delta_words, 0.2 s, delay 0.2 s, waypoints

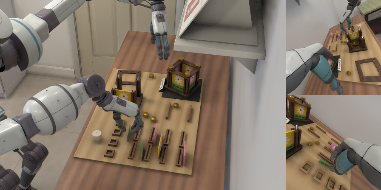R -55 1049 1108, 5 100 1, 99 -5 -9, 16, tips 21 40 153, 33 76 154, 9 76 155. L 71 948 1538, -1 100 -1, -28 1 96, 119, tips 21 14 152, 30 -130 154, 6 -130 154. Base. Camera 1114, 0 62 78, 100 0 0

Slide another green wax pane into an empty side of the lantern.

R down 1 away 4 tipaway 0 close 1t500500500i501500501m500500500 L left 1 tipaway 0 B500500500
